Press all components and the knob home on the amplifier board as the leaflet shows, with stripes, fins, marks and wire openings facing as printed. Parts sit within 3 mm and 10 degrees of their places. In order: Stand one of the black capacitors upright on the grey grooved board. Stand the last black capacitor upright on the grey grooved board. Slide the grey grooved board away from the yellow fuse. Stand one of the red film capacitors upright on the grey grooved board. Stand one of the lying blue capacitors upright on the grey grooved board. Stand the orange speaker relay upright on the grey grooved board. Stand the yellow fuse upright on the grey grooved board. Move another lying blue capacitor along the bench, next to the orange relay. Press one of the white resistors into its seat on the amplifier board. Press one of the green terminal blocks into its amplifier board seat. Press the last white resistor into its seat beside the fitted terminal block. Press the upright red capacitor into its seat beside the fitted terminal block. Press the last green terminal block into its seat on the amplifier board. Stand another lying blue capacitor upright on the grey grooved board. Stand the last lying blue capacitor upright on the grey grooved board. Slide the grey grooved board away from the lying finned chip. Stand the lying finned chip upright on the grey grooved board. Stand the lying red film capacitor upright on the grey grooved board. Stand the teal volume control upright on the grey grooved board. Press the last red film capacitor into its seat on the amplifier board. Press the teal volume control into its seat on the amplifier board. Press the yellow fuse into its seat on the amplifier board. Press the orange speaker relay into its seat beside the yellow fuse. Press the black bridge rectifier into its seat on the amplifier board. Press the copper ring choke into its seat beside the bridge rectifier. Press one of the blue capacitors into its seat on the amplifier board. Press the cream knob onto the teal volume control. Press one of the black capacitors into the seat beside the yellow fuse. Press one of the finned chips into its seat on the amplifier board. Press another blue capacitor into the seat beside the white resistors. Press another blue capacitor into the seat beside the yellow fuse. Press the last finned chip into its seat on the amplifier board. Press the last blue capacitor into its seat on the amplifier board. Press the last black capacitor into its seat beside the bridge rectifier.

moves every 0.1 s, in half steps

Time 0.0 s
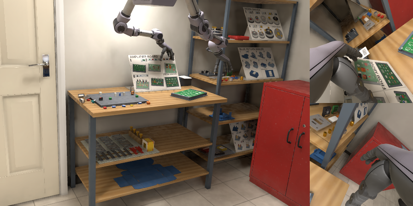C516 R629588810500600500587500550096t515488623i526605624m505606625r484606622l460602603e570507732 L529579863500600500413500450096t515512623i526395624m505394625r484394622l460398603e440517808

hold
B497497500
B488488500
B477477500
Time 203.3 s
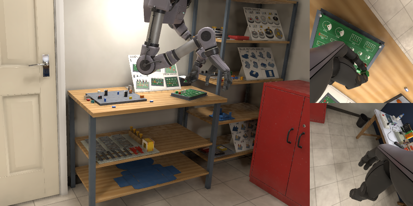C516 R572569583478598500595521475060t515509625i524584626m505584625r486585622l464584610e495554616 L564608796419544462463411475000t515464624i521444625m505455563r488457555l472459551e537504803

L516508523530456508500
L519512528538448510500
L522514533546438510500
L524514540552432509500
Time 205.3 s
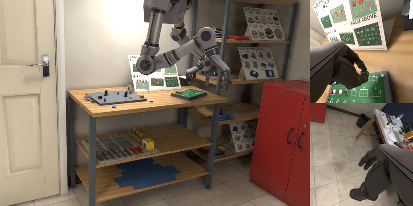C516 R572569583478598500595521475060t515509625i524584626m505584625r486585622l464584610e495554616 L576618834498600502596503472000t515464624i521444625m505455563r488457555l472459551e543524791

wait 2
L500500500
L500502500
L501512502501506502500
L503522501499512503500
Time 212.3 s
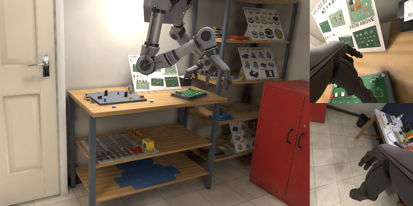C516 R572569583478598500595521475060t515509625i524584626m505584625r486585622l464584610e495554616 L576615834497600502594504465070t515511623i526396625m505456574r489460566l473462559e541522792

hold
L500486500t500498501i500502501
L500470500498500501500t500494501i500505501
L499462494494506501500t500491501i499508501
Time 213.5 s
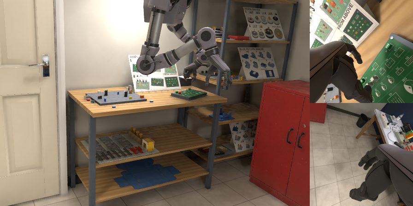C516 R572569583478598500595521475060t515509625i524584626m505584625r486585622l464584610e495554616 L570612813478589460565483426032t516489615i523427610m505456574r489460566l473462559e536510800

L469514421442562504500t500490491i499510500
L464512417439566504500t500490496i500505500
L463508415438568502500t500490499i500504500
L462504416437570500500t500495500
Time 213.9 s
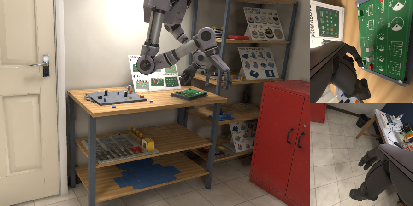C516 R572569583478598500595521475060t515509625i524584626m505584625r486585622l464584610e495554616 L563613797456570443531453418018t516478609i523434610m505456574r489460566l473462559e531510800

L460502421438568497500
L459502424436570494500t500499500
L460500429438570493500t500497500
L461498430440568489500
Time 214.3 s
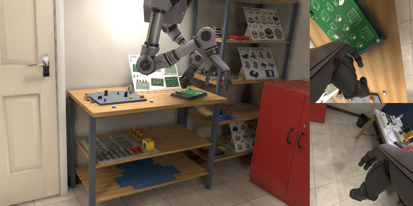C516 R572569583478598500595521475060t515509625i524584626m505584625r486585622l464584610e495554616 L553613779427544449487417446013t516474609i522436610m505456574r489460566l473462559e525512798

L461498430438570486500t500499499i500502499r500500499
L462498436440570485500t500497498i500504498m500500498r500500498l500500498
L464500440440570482500t500499500i500499500m500500501r500500499l500500501
L465502442440570478500i500498501m500500501r500500501l500500501
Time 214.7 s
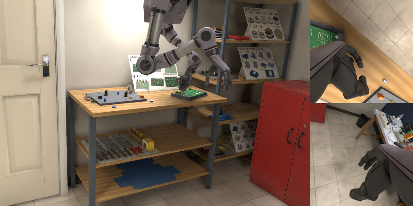C516 R572569583478598500595521475060t515509625i524584626m505584625r486585622l464584610e495554616 L545612766412538473461408499010t516472608i522437609m505457574r489460565l473462559e519516794

L467502445441568475500l500500501
L472504445441568472500
L475506447445568470500
L480506447447566466500
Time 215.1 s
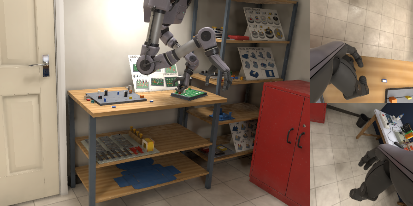C516 R572569583478598500595521475060t515509625i524584626m505584625r486585622l464584610e495554616 L539614756414552499456428554011t516472609i522436610m505456574r489460566l473462560e512519789

L481508448449564465500
L487510452452560466500
L492510456456554466500
L495508461462548467500
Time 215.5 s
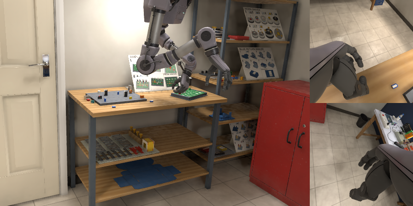C516 R572569583478598500595521475060t515509625i524584626m505584625r486585622l464584610e495554616 L538616746433574511473462588011t516472609i522436610m505456574r489460566l473462560e505523782

L496508465465542469500
L499508468470536473500
L501508471476532475500
L502508476481526479500
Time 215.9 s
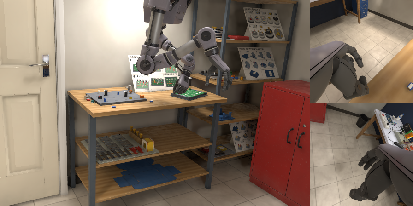C516 R572569583478598500595521475060t515509625i524584626m505584625r486585622l464584610e495554616 L539619740452587510492484598011t516472609i522436610m505456574r489460566l473462560e501525778

L500510481485520483500
L500506488489512490500
hold
L501500502500500500500
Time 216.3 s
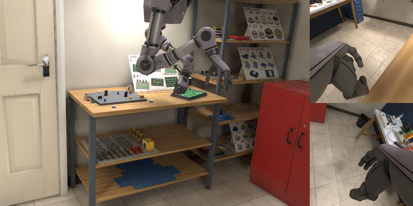C516 R572569583478598500595521475060t515509625i524584626m505584625r486585622l464584610e495554616 L539620738459591508498490599011t516472609i522436610m505456574r489460566l473462560e500526776

hold
B499500501
B495497508
B486491521
B475484536
